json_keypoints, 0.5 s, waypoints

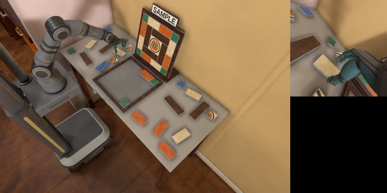R 555 -7 45, 0 0 -100, 98 17 0, 58, tips 13 4 104, 18 74 105, 4 75 106. Base. Camera 5 -883 960, 38 41 -83, 75 -67 1
{"arm": {"points": [554.5, -7.3, 165.4, 516.1, -14.1, 45.4, 592.9, -0.6, 45.4], "thumb": [12.6, 4.1, 104.4], "index": [18.2, 74.2, 105.3], "middle": [3.8, 75.2, 105.7]}, "base": [0.0, 0.0, 0.000]}

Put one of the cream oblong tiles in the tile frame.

{"arm": {"points": [555.3, 1.7, 157.6, 516.7, -4.9, 37.6, 593.8, 8.7, 37.6], "thumb": [12.6, 3.8, 104.4], "index": [18.2, 74.4, 105.3], "middle": [2.8, 75.8, 105.7]}, "base": [0.1, 0.3, 0.000]}
